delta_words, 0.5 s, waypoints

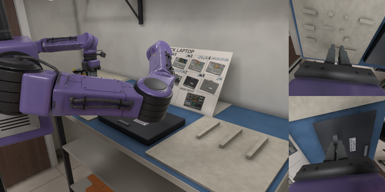R 47 351 833, -1 100 -1, -72 -1 -70, 11. L -280 330 1122, 0 100 0, 69 1 -72, 16. Base. Camera 445, -2 35 94, 100 4 0

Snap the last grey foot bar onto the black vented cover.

R left 23 down 29 away 101 tipaway 0 close 11 L right 0 tipaway 0 B500500500
